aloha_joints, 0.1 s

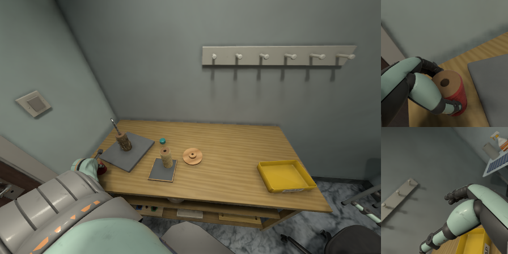R joints -13 25 4 131 29 -23 106, 428 -271 309, 68 72 11, 73 -68 -4, 81, tips 13 -10 103, 18 89 104, 3 90 105. L joints -11 9 66 101 21 -73 84, 111 699 56, 42 20 -89, 46 -89 2, 49, tips 13 -10 104, 18 -71 105, 3 -72 105. Torso joints 340. Base. Head 33 40. Camera 82 47 677, 62 42 -67, 54 -84 -2
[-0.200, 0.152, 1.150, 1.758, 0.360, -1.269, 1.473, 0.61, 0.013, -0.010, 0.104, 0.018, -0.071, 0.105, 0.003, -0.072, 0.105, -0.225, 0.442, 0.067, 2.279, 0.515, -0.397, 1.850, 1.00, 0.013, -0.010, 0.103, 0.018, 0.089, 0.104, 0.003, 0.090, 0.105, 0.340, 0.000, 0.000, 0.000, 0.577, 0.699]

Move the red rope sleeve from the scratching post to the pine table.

[-0.200, 0.153, 1.150, 1.757, 0.360, -1.269, 1.473, 0.43, 0.014, -0.016, 0.104, 0.018, -0.066, 0.105, 0.003, -0.070, 0.105, -0.225, 0.442, 0.067, 2.278, 0.515, -0.397, 1.850, 1.00, 0.013, -0.010, 0.103, 0.018, 0.089, 0.104, 0.003, 0.090, 0.105, 0.340, 0.000, 0.000, 0.000, 0.575, 0.699]
